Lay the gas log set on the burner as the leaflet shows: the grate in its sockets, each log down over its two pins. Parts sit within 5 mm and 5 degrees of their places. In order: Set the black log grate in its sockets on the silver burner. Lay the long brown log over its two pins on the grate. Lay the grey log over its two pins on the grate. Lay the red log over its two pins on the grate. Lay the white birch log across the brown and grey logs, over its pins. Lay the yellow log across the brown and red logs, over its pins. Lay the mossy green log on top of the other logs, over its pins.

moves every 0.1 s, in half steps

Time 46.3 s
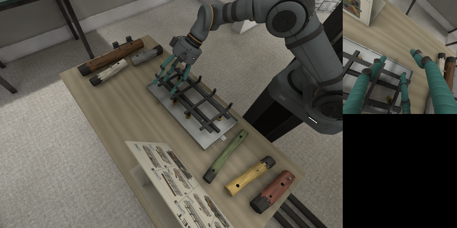C559 R500645372450580468424441471082e580562360

R497498527502464513500
R501500528501468511500
R502502526501472511500
R500506519501480509500
R501504511500486506500
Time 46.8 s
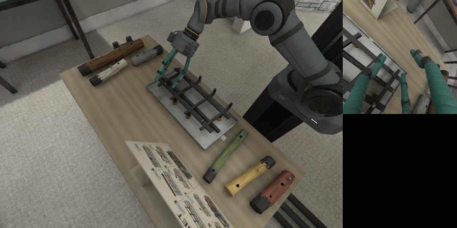C559 R500645378452576457440435453082e575569370

R501502504
hold
hold
hold
B500497500
B500491500
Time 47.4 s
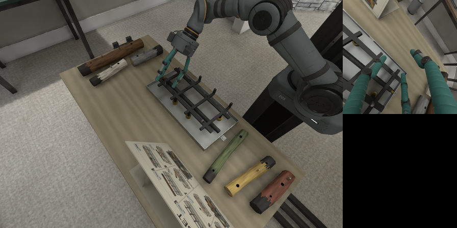C559 R500645379452576456441435452082e574569372

B500481500
B499471500
B499461500
B500453500
B500446500
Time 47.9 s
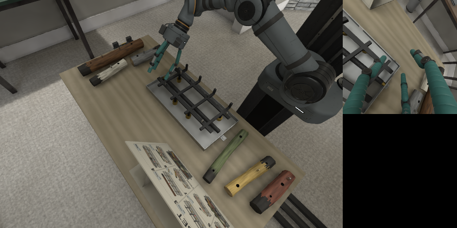C559 R489645392452576456441435452082e564569385

B499441500
B499437500
R501500503 B500433499
B499432499
B499432500
